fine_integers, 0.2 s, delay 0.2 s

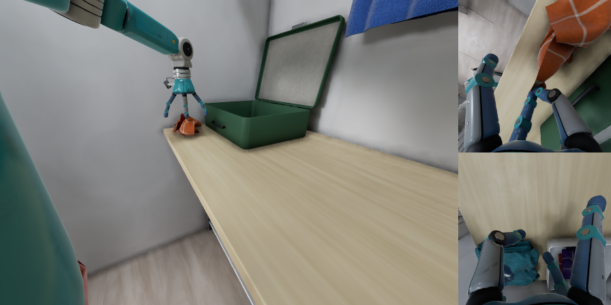R 433 -241 1002, 0 0 -100, 42 -91 0, 43, tips 0 -28 124, 93 0 111, 0 29 123, -96 0 108. L 481 638 906, 0 -1 -100, 52 85 -1, 0, tips 0 6 124, 76 0 121, 0 -2 126, -75 0 122. Base. Head 45 24. Camera 143 65 1029, 65 65 -41, 71 -71 0
43254,-24089,100224,-30673,-6745,0,4343,0,-2824,12360,9330,0,11115,0,2859,12348,-9641,0,10834,48068,63812,90620,-8500,-30233,115,0,0,583,12431,7563,0,12144,0,-185,12620,-7526,0,12196,0,0,0,7851,4192

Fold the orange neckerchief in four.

43256,-24090,100222,-30673,-6744,0,4313,0,-2833,12359,9612,0,10837,0,2802,12339,-9668,0,10821,47308,60742,93349,-9253,-30043,-4,0,0,-2540,9852,7528,0,12159,0,4315,8319,-7516,0,12203,0,0,0,7847,4192
